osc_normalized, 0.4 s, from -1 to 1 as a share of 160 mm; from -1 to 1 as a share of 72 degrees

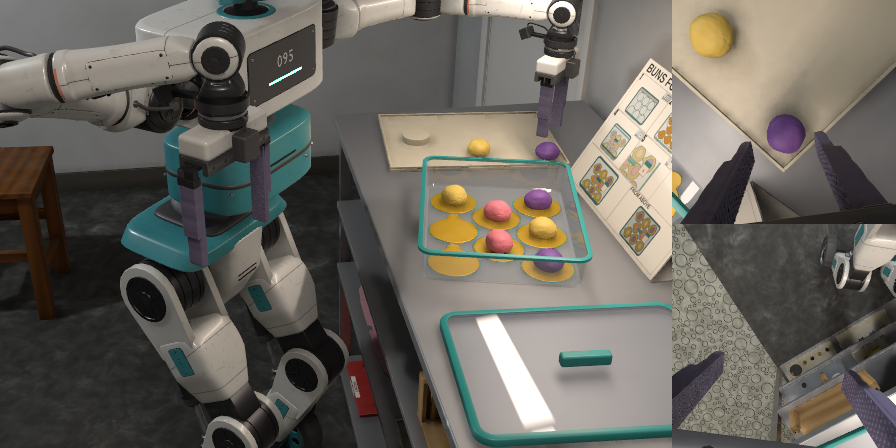R 325 -391 271, 0 0 -100, 0 100 0, 128. L 432 610 84, 0 -1 -100, 5 100 -1, 66. Base. Camera 1018 -1239 901, -46 74 -49, 85 53 0

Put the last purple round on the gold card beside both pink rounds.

[0.000, 0.000, 0.000, 0.000, 0.000, 0.000, -1.00, 0.004, 0.005, -0.028, 0.000, 0.000, 0.000, -0.03, 0.000, 0.000, 0.000]
